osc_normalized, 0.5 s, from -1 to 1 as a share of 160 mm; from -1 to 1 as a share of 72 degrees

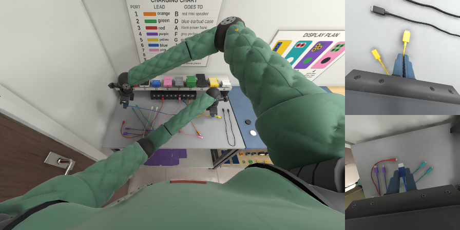R 684 206 942, 5 33 -94, 99 -13 0, 15. L 588 -387 830, -7 -25 -96, -97 25 0, 3. Base. Head -9 54. Camera 137 -15 1549, 57 -9 -82, -16 -99 0

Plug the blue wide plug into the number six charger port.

[0.000, 0.000, 0.000, 0.000, 0.000, 0.000, 1.00, 0.002, 0.002, -0.074, 0.000, 0.000, 0.000, 0.93, 0.000, 0.000, 0.000, 0.000, 0.000]
